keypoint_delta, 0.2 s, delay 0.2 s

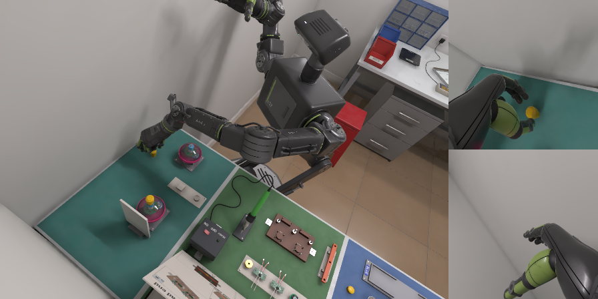R 78 289 730, -40 -5 -91, -82 -43 38, 96, tips 15 -12 123, 21 106 124, 4 106 125, -13 107 122, -28 104 102. L -132 798 581, 0 100 3, 95 -1 30, 36, tips 15 -21 124, 23 -72 125, 6 -72 125, -10 -40 66, -22 -39 60. Base. Camera 856, 15 79 60, 98 -19 0

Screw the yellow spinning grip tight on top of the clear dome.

R500500500500500500501499500t500500500 L500503499496500499504500501t500500500i500500500m500500500r500500500l500500500 B500500500
